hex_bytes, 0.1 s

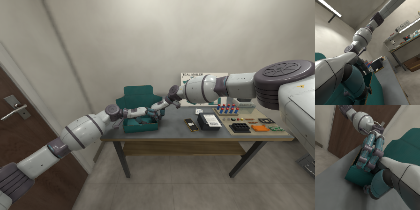R -8 533 587, -9 100 1, -100 -9 -1, 5, tips 22 48 151, 29 71 153, 6 75 153. L -37 490 523, 66 74 12, -73 67 -14, 50, tips 22 -23 153, 30 -94 154, 6 -94 154. Base. Head 0 34. Camera 559, 0 56 83, 100 0 0

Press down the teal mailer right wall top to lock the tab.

800800800800800800FFF80080080080080080080080080080281E81E800800800967800800800800800800800800800800800800800800
